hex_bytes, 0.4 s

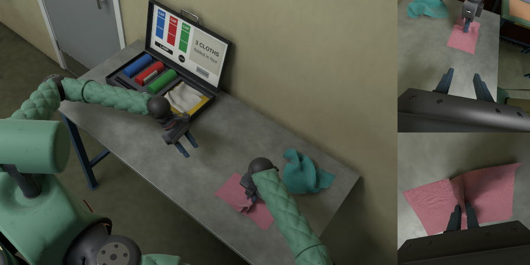R 250 1295 683, -1 100 0, 75 1 -66, 13. L 9 1190 833, 58 71 -40, -57 0 -82, 46. Base. Camera 1317, 3 79 61, 100 -3 0

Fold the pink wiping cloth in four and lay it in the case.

7F2802648800800800EBE8018047FD800800800945800800800
